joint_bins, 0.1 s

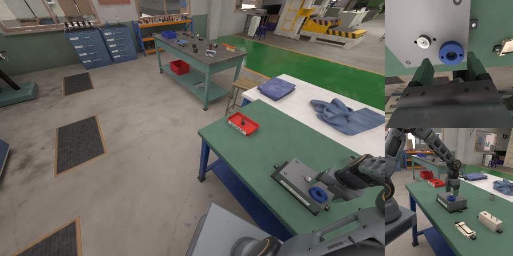R joints 29 18 113 0 49 -4, 418 -194 125, 0 0 -100, -43 -91 0, 72. Torso joints 507. Base. Camera 10 204 684, 60 32 -73, 47 -88 0

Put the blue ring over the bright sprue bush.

128 128 128 128 128 129 195 128 128 128 128
